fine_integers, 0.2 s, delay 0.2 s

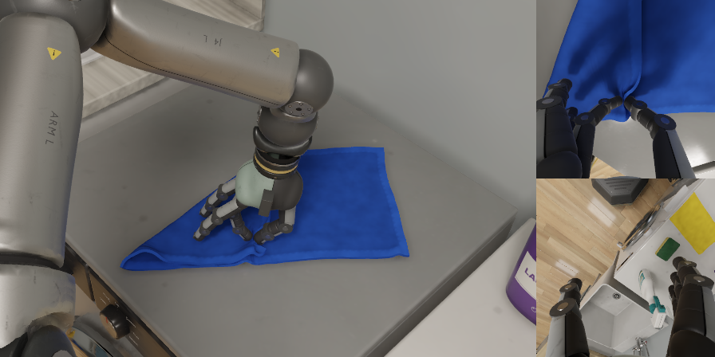R 552 21 1183, 0 0 -100, 0 100 0, 126, tips 0 -75 145, 23 74 147, 0 74 147, -23 74 147. L 267 663 877, -13 2 -99, 98 -12 -13, 1, tips 0 7 146, 23 -81 144, 0 -12 148, -23 -80 144. Camera 258 -8 1656, 2 71 -70, 100 2 5
55152,2117,118314,7,-31397,49,12610,0,-7529,14510,2303,7361,14675,0,7361,14675,-2303,7361,14675,26676,66332,87706,-22681,-20151,1288,104,0,699,14598,2303,-8073,14366,0,-1174,14789,-2303,-8039,14429

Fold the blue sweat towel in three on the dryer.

55159,2123,118300,6,-31407,31,12610,0,-7528,14510,2303,7360,14675,0,7360,14675,-2303,7360,14675,26661,66345,87972,-22685,-20152,1281,0,0,-1226,13619,2303,-7773,14466,0,1710,13304,-2303,-7810,14481
